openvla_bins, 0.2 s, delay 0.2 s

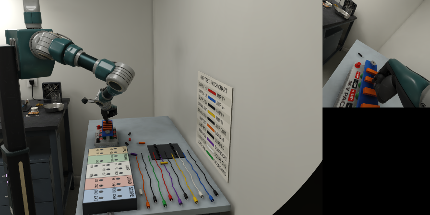R -301 77 1792, 1 89 46, 6 -46 89, 0, tips 21 44 80, 18 45 123, 6 43 74, -10 40 66, -23 39 60. Base. Camera 627, -1 -97 -26

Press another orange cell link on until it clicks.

131 130 114 126 128 129 0 128 128 128 128 129 128 128 128 128 128 128 128 128 128 128 128 128 128
